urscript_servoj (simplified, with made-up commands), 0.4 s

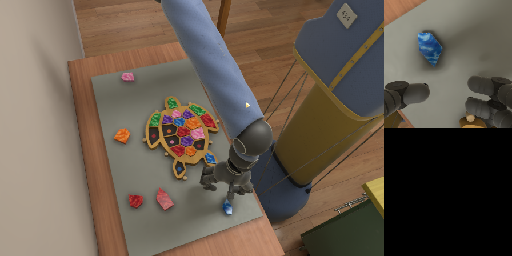R joints 94 2 -113 106 -69 -4 -130, 587 153 917, 2 -3 -100, 79 -62 3, 45, tips 0 -34 159, 15 33 160, -15 33 160. Torso joints 821. Camera 886 384 1813, -28 -46 -84, -91 42 8
servoj([1.6339, 0.0416, -1.9773, 1.8460, -1.1968, -0.0629, -2.2638])
rq_move(179)
set_thumb([0.000, -0.034, 0.159])
set_index([0.015, 0.033, 0.160])
set_middle([-0.015, 0.033, 0.160])
set_torso([0.821])

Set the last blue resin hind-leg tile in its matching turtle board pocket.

servoj([1.6090, -0.0552, -1.9987, 1.7422, -1.1625, -0.0677, -2.4411])
rq_move(180)
set_thumb([0.000, -0.035, 0.159])
